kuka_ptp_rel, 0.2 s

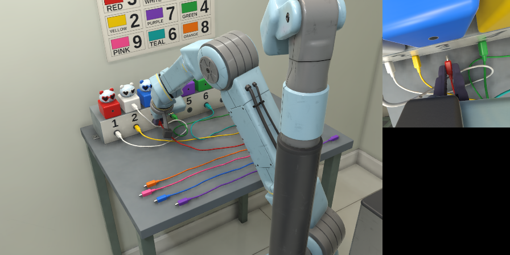R joints -21 27 -16 100 -2 26 -1, 651 85 50, 52 -1 -85, -1 -100 0, 11. Torso joints 300. Base. Camera -337 468 666, 76 -39 -52, -48 -88 -5

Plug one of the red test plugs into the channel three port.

PTP_REL {A1 0.54, A2 1.10, A3 0.46, A4 -0.38, A5 0.50, A6 -0.86, A7 -0.03}
GRIP(0.0)
